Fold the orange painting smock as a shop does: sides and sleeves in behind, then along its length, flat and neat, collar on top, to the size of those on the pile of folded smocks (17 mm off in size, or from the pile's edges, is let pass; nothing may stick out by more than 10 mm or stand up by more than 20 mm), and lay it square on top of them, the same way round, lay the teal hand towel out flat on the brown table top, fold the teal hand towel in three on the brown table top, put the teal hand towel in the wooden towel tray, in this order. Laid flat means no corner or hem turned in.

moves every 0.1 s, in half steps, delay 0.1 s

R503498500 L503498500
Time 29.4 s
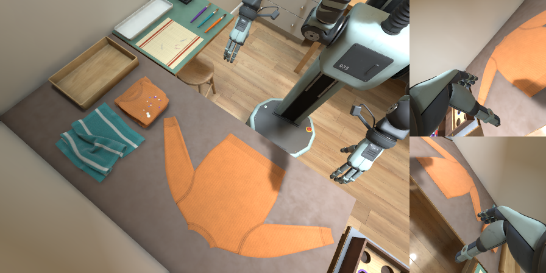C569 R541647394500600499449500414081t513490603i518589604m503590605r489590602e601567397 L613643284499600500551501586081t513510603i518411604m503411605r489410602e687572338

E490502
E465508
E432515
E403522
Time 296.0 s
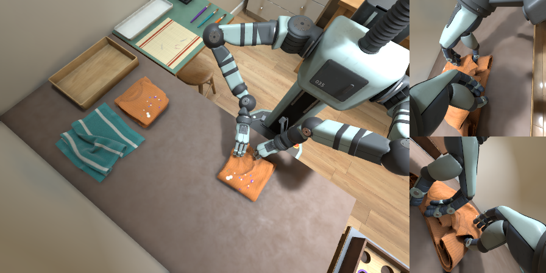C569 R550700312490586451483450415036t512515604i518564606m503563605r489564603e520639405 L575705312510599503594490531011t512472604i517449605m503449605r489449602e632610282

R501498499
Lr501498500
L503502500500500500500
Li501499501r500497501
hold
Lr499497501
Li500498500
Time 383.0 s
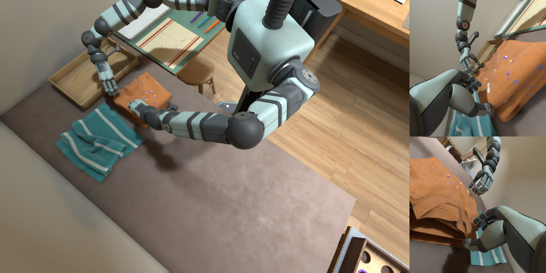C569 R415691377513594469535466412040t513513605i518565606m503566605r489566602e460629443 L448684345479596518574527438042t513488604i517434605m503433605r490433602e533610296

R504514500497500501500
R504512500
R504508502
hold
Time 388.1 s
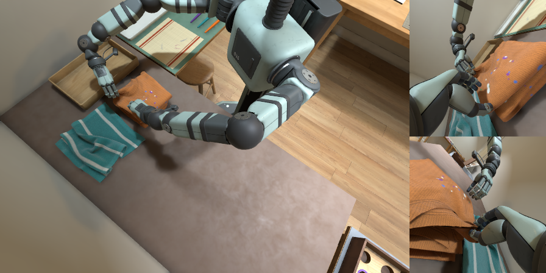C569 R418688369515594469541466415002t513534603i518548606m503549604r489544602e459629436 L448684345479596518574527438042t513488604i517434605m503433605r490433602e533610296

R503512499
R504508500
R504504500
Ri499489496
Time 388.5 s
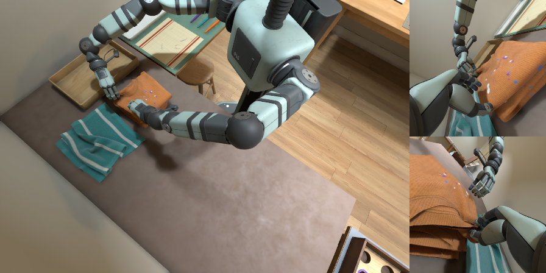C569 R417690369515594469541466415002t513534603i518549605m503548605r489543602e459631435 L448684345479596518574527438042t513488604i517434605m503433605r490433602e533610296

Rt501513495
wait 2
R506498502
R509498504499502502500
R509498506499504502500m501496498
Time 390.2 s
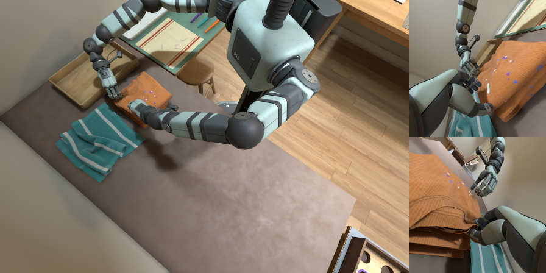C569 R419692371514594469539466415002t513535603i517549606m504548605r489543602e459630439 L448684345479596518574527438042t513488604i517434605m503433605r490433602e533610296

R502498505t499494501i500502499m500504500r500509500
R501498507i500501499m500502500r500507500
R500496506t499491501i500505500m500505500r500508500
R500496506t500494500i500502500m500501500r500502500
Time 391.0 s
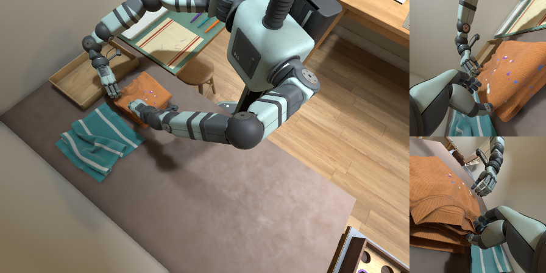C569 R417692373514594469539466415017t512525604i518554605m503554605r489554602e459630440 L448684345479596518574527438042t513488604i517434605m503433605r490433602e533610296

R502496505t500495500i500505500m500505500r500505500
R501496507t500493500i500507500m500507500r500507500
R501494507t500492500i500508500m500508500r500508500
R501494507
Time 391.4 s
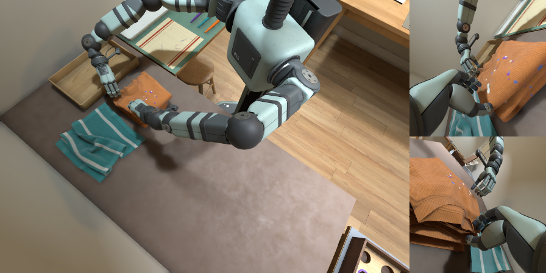C569 R417691375514594469539466415026t512520604i518559605m503559605r489559602e459630440 L448684345479596518574527438042t513488604i517434605m503433605r490433602e533610296

R501494503
hold
hold
R504498500
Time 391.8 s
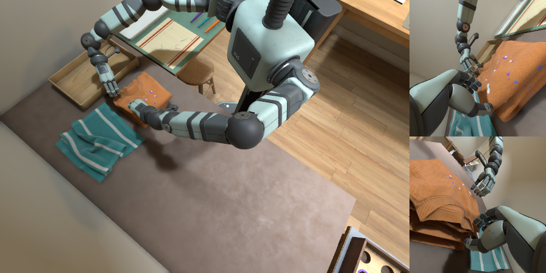C569 R416691375514594469539466415037t512515604i518564605m503564605r489565602e459630440 L448684345479596518574527438042t513488604i517434605m503433605r490433602e533610296

hold
R504492502504502502500
R503486503506504502500r501499500
R503476503509506506500
R502468505514508508500t500501500i500499500m500499500
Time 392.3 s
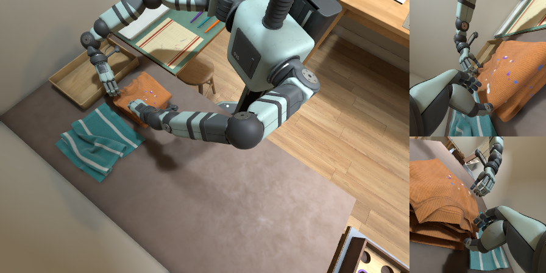C569 R416690376513595470538468413037t512514604i518564605m503564605r489565602e460628441 L448684345479596518574527438042t513488604i517434605m503433605r490433602e533610296

R498460506517510507500
R493458501517510507500
R488458497515510506500t501504500i500498500
R485460494513510505500t500501500i500499500r500499500
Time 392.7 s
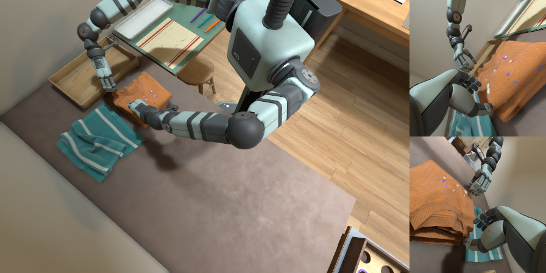C569 R415682377507598481533479408036t512515604i518563605m503563605r490564602e461617442 L448683345479596518574527438042t513488604i517434605m503433605r490433602e533610296

R482464491509510504500t500504500i500498500m500499500
R482468491507510503500t500499500i500501500
R488476493506506502500i500501500
R493484495504504502500i500501500
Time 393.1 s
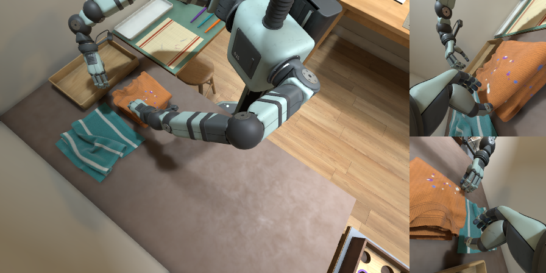C569 R410675376503599488526488404032t513518604i518562605m503563605r490563602e462612438 L448684345479596518574527438042t513488604i517434605m503433605r490433602e533610296

R499492497
hold
hold
L497496501497500501500t500499500m500501500
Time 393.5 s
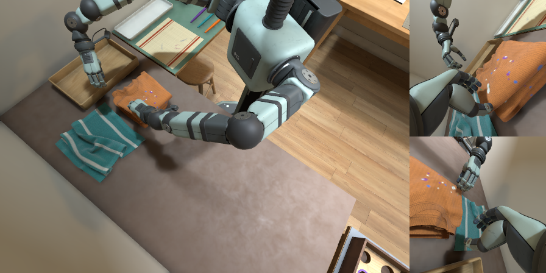C569 R409673375502599490525489404034t512516604i518563605m503562605r490563602e462611437 L448684345479596518574527438042t513488604i517434605m503433605r490433602e533610296

L491494501496498500500t500498500i500501500m500502500r500501500
L480490501494496500500t500495500i500503500m500501500
L471488501494494500500t500499500i500501500m500501500
L466488504492494499500t500497500i500502500m500501500r500502500
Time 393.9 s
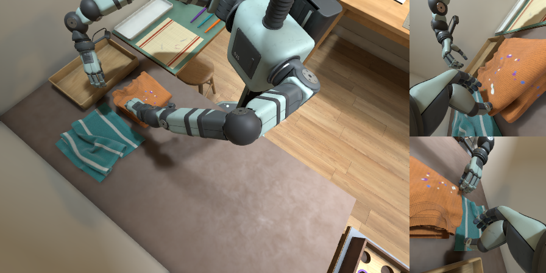C569 R409673375502599490525489404034t512516604i518563605m503562605r490563602e462611437 L445682345479597514575525439038t513486604i517435605m503434605r490434602e532609298

L464490505489494500500t500491499i500505500m500504500r500503500
L463492507489494500500t499500500i501500500m500501500
L463494507487494499500t500494499i500504499m500502499r500502500
L462496508487494499500t500503500i500499500m500501500
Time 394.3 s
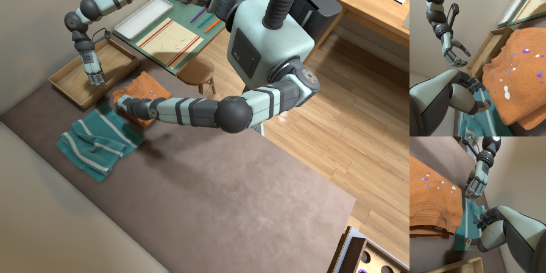C569 R409673375502599490525489404034t512516604i518563605m503562605r490563602e462611437 L435681346480598504578519440032t513482604i518438605m503437605r490436602e525608308

L462500508487494499500t500501500i500501500r500501500
L463502511488494497500
L465504512488494497500m500501500r500501500
L466506514487494499500t500497500i500501500
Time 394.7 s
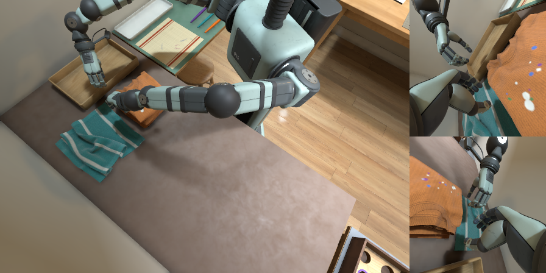C569 R409673375502599490525489404034t512516604i518563605m503562605r490563602e462611437 L426681348482598495581512442032t513483604i518438605m503438605r490437602e519610319

L466508514489494500500t500500501m500501500r500502500
L469514511492496499500t500497500i500502500m500501500
L477522510492496499500t501491498i500506499m500504499
L488526508t500501500i500500501m500501500
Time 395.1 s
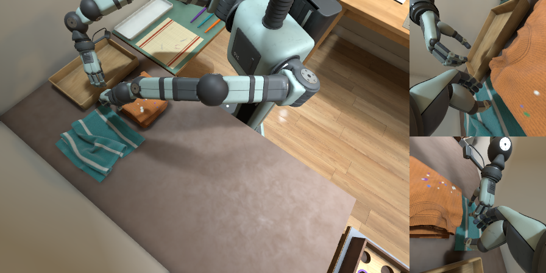C569 R409673375502599490525489404034t512516604i518563605m503562605r490563602e462611437 L419685351483598487583507445026t513479604i518441605m503439605r490439602e514617331

L498528504i500499500
L504522500
L504514500i500499500
L504506500
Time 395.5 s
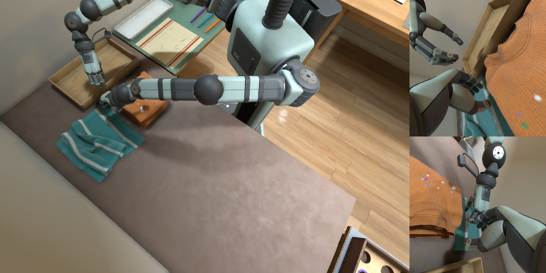C569 R409673375502599490525489404034t512516604i518563605m503562605r490563602e462611437 L418690351483598486583507445029t513482604i518440605m503440605r490439602e513621332

hold
L504498500
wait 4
L506496500
hold
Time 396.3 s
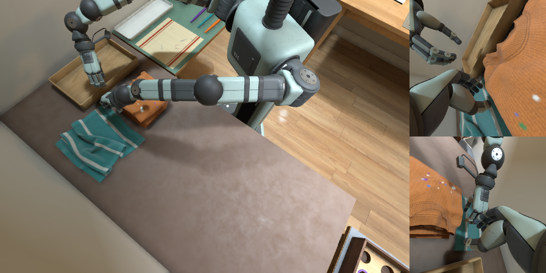C569 R409673375502599490525489404034t512516604i518563605m503562605r490563602e462611437 L418690352483598486583507445030t513482604i518440605m503440605r490439602e513621332

hold
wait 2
L508500501
L511500505
L512498507
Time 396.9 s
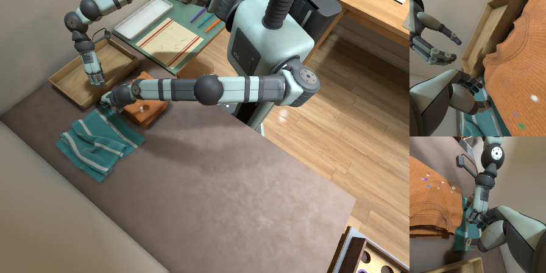C569 R409673375502599490525489404034t512516604i518563605m503562605r490563602e462611437 L419690352483597486583507445030t513482604i518440605m503440605r490439602e513620332

L512498507
L512500507
L512500507
L510498506
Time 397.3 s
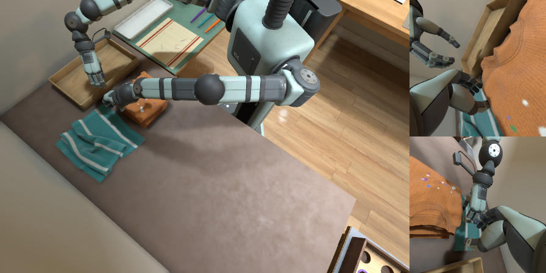C569 R409673375502599490525489404034t512516604i518563605m503562605r490563602e462611437 L421690354483598486583507445030t513482604i518440605m503440605r490439602e514618331

L512498507
L512498507
L510500506
hold
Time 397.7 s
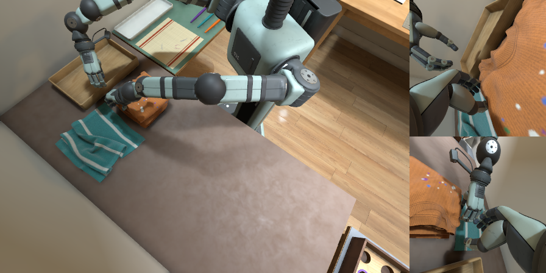C569 R409673375502599490525489404034t512516604i518563605m503562605r490563602e462611437 L422690355483598486583507445030t513482604i518440605m503440605r490439602e514617330

L506498502
hold
L504498500
hold
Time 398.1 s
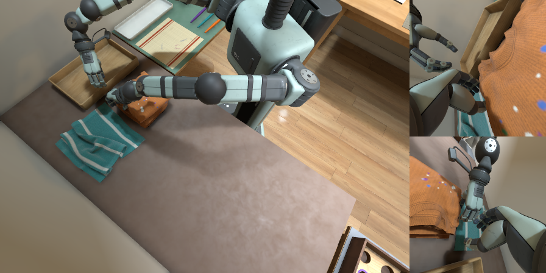C569 R409673375502599490525489404034t512516604i518563605m503562605r490563602e462611437 L423690356483598486583507445030t513482604i518440605m503440605r490439602e514616330

hold
L499496493
L494494487
L491490479
L488484471i500499500m500499500r500499500
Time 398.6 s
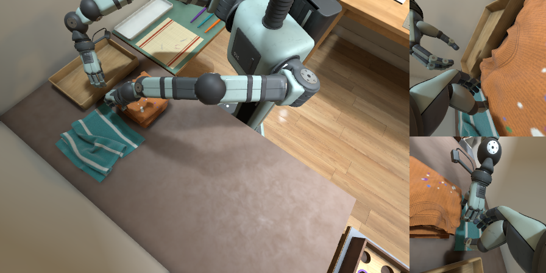C569 R409673375502599490525489404034t512516604i518563605m503562605r490563602e462611437 L421690354483598486583507445030t513482604i518440605m503440605r490439602e514617330

L498476467503494499500
L514470467504488500500
L522466468506484500500
L527468470506482500500t500501500e518474462
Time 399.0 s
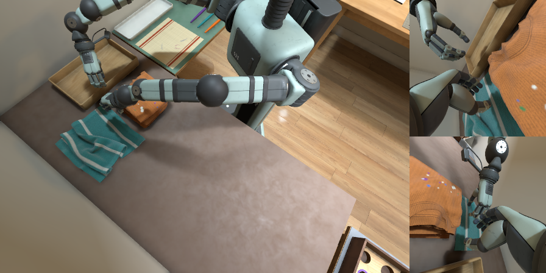C569 R409673375502599490525489404034t512516604i518563605m503562605r490563602e462611437 L421685347484598487586508450031t513482604i518439605m503439605r490438602e515615328

L532474470506480500500
L534480469508478501500m500499500
L536488469508476501500
L537494472507476499500
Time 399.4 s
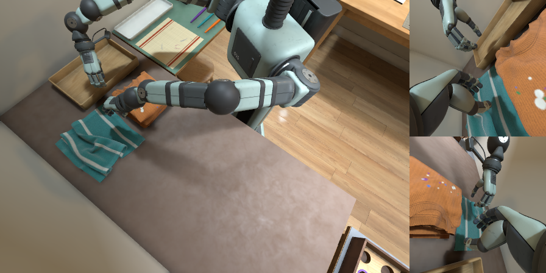C569 R409673375502599490525489404034t512516604i518563605m503562605r490563602e462611437 L428680339485599491594511467032t512483604i518439605m503438605r490438602e521606316

L537498472507474499500
L535500471507474499500i500499500r500499500
L535500473505476498500
L534500475505476498500
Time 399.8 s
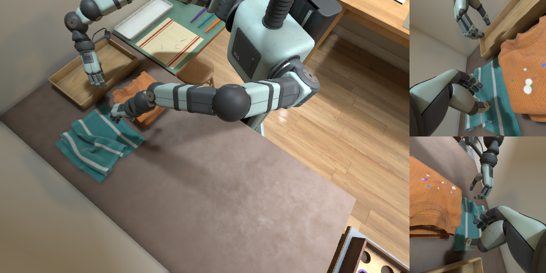C569 R409673375502599490525489404034t512516604i518563605m503562605r490563602e462611437 L436680333488599494598511486032t512483604i518438605m503438605r490438602e526603310

L533502477505474498500
L535504477505474498500t500501500
L535506477505474498500
L533508477505474498500
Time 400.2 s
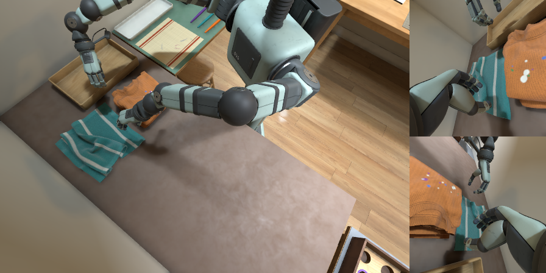C569 R409673375502599489525489404034t512516604i518563605m503562605r490563602e462611437 L442681329491599496599510504033t512483604i518438605m503438605r490437602e528601308

L530508480505476498500
R503498499 L528508483505478498500
L522506487503484499500
L514504493501490498500
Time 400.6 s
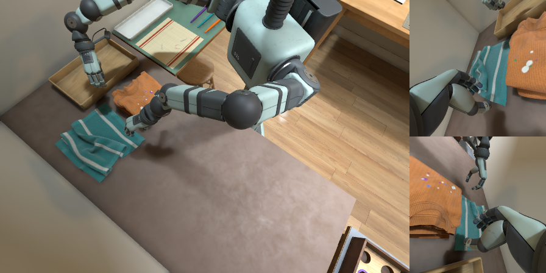C569 R409673375502599490525489404034t512516604i518563605m503562605r490563602e462611436 L448683325493600498597508522033t512484604i518438605m503438605r490437602e530600305

L508502497
L504500500
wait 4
L502498501
hold
hold
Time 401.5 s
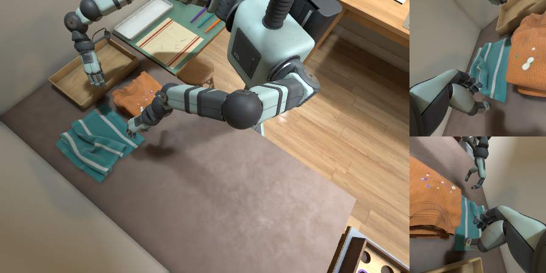C569 R409673375502599490525489404034t512516604i518563605m503562605r490563602e462611436 L449683324493600498597507524033t512484604i518438605m503438605r490437602e530600305

hold
R505498504 L501500503 B500500501
R504498512500502500500 L498500510 B500500504
R499498523500504500500 L493498517500504500500e491510507 B501501508
R499498534500506500500 L489498526500506500500e487512510 B501501512
R499498539500506500500 L488498530502506501500 B501502516
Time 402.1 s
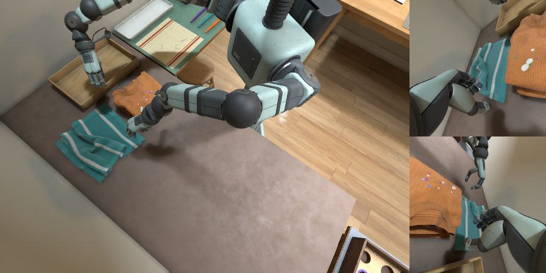C569 R409673376502599489525489404034t512516604i518563605m503562605r490563602e461611437 L449683325494600498597507524033t512484604i518438605m503438605r490437602e530601306

R500498546500506500500 L485498535502506501500 B501502519
R499498552502508501500 L485498539500508500500 B502502520
R497496554500508500500 L483500541500508500500 B502502520
R497498552500508500500 L483500540500508500500 B502502520
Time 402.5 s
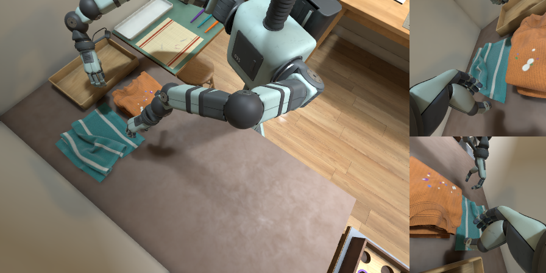C569 R409673375502599490525489404034t512516604i518563605m503562605r490563602e460609438 L449683325494600498597507525033t512484604i518438605m503438605r490437602e532602307

R497498546500508500500e503504530 L484500537500508500500 B501502518
R498496538500506500500e502504526 L489496530499506502500 B501501516
R501498532500504500500e501504519 L492496523499504502500 B501501513
R502498522502504501500 L493498517500504500500 B501501509
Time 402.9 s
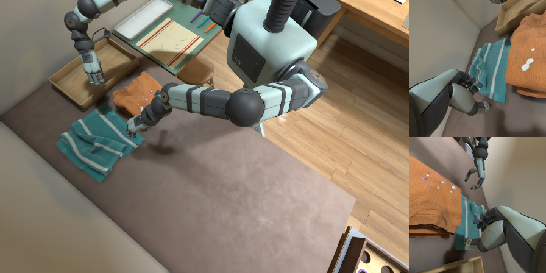C569 R409673375503599489525489404034t512516604i518563605m503562605r490563602e459608439 L449683325493600498597507525033t512484604i518438605m503438605r490437602e533603309

R501498510 L498500508
hold
L503498502
hold
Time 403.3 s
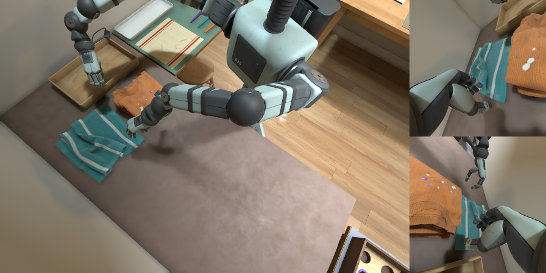C569 R409673375502599490524490404034t512516604i518563605m503562605r490563602e459607439 L448684324494600498597506524033t512484604i518438605m503438605r490437602e533603309

hold
hold
R500498496500504500500 L501500498500498500500
R496500491500508500500i500499500 L499502497500496500500
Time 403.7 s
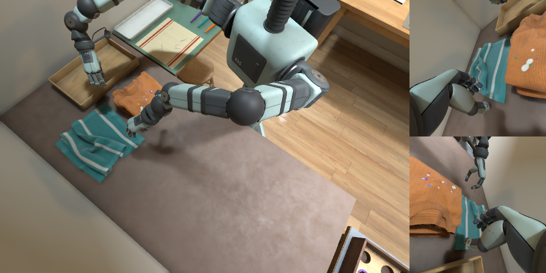C569 R409673375502599490524490404034t512516604i518563605m503562605r490563602e459607439 L448684325494600498597506524033t512484604i518438605m503438605r490437602e533603309

R490504485502514501500t500504500i500498500 L496506495500492500500
R486508480502520501500t500501500i500499500m500499500r500499500 L492508493500488500500t500499500i500501500
R482510476502524501500t500503500i500499500 L491510492500488500500
R483514474503526502500t500499500 L490512494500488500500r500501500
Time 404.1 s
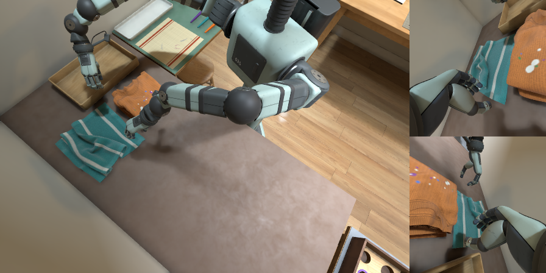C569 R405675372501600491512491401031t513518604i518562605m503562605r490563602e458609437 L447685324494600498595506531033t512484604i518438605m503438605r490437602e531606312

R483518477504526500500 L491514492500486500500m500501500
R485522478503524499500t500499500i500499500m500499500r500499500 L492516493500486500500t500499500i500501500
R486526480502524501500t500504500i500498500 L492518493500486500500
R489528482503526502500t500501500i500499500 L491520495500486500500
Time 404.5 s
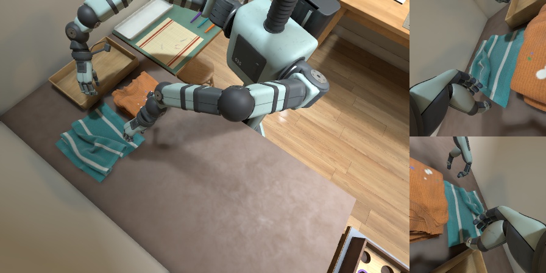C569 R401678368500600493495493400031t512517604i518561605m503561605r490562602e457611434 L444688323495600498592506539031t512483604i518439605m503439605r490438602e528609314

R492530486504526500500 L492520498501486498500
R494536487503524499500t500498500i500501500 L496520500501486498500
R493540489503522499500 L496522500502488501500
R496542491503520499500 L497522498500490500500
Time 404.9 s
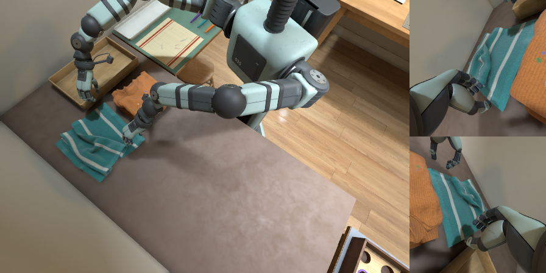C569 R398686364499600496476496403029t512519604i518560605m503561605r490562602e456614431 L442693322496600498587504549030t512482604i518439605m503439605r490438602e525614319

R500540493502518501500 L498522499500490500500
R500536496502514501500 L500518500500492500500
R501526498502510501500 L502512501500494500500
R503516499500506500500 L503508499
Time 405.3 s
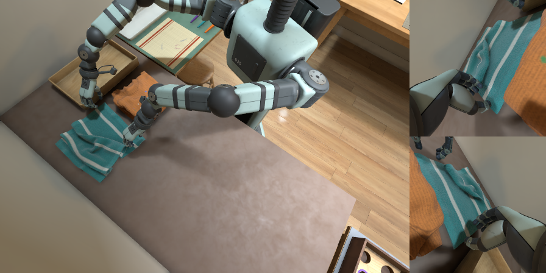C569 R397695363499600498463498407031t512518604i518561605m503561605r490562602e455619429 L441698322496600498583504555030t512482604i518439605m503439605r490438602e523618322

R503506499500504500500
L503498499500500500500
hold
R504498500
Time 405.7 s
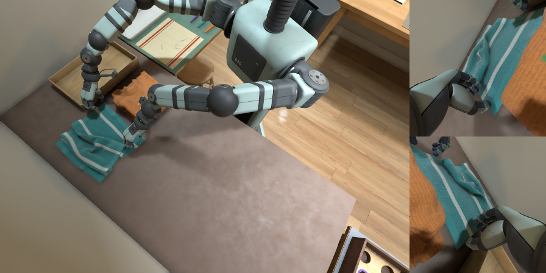C569 R397698363499600498460498408031t512518604i518561605m503561605r490562602e455620428 L441699322497600498582504557030t512482604i518439605m503439605r490438602e523620323

L503500502
R504502500 L504502500
R504508500 L504506500
R504516500 L503512499
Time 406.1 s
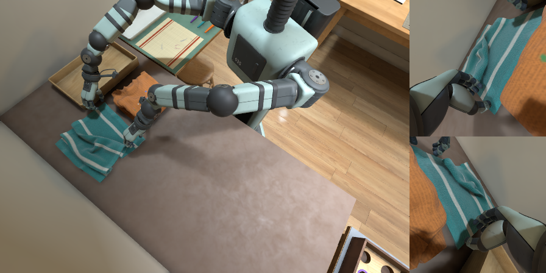C569 R397699363499600498460498408031t512518604i518561605m503561605r490562602e455620428 L441700322497600498582504556030t512482604i518439605m503439605r490438602e523620323

R503520499 L503516499
R503520499 L504516500
R504520500 L504516500
R504516500 L503512499
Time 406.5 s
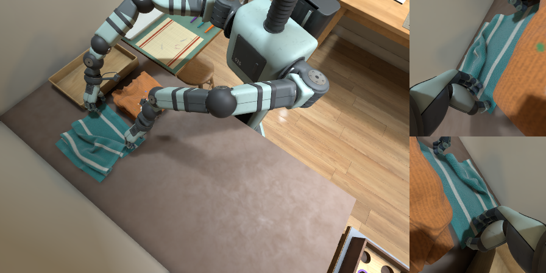C569 R397703363499600499460498408031t512518604i518561605m503561605r490562602e455623427 L441704322497600498582504556030t512482604i518439605m503439605r490438602e522622323

R504510500 L503508499
R504504500
hold
hold
